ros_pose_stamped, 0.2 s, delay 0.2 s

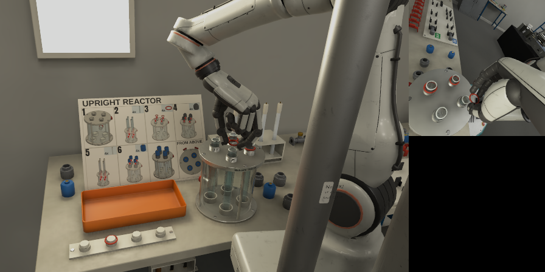R 385 150 257, 0 0 -100, -39 -92 0, 23, tips 21 44 176, 34 88 177, 9 89 178, -14 58 91, -30 56 82. Base. Camera -405 374 642, 89 -16 -42, -15 -99 7
pose: {position: {x: 0.3849, y: 0.1501, z: 0.2573}, orientation: {x: -0.980, y: 0.197, z: -0.001, w: 0.000}}
gripper: {position: 0.0232}
thumb: {thumb_x: 0.0212, thumb_y: 0.0437, thumb_z: 0.1764}
index: {index_x: 0.0338, index_y: 0.0876, index_z: 0.1774}
middle: {middle_x: 0.0087, middle_y: 0.0887, middle_z: 0.1777}
ring: {ring_x: -0.0141, ring_y: 0.0577, ring_z: 0.0907}
little: {little_x: -0.0301, little_y: 0.0562, little_z: 0.0819}
base: {forward: 0.0000, left: 0.0000, turn_left: 0.000}

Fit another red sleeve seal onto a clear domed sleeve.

pose: {position: {x: 0.3907, y: 0.1486, z: 0.2508}, orientation: {x: -0.980, y: 0.197, z: -0.001, w: 0.000}}
gripper: {position: 0.0188}
thumb: {thumb_x: 0.0218, thumb_y: 0.0459, thumb_z: 0.1759}
index: {index_x: 0.0333, index_y: 0.0861, index_z: 0.1774}
middle: {middle_x: 0.0088, middle_y: 0.0872, middle_z: 0.1771}
ring: {ring_x: -0.0141, ring_y: 0.0586, ring_z: 0.0866}
little: {little_x: -0.0296, little_y: 0.0572, little_z: 0.0785}
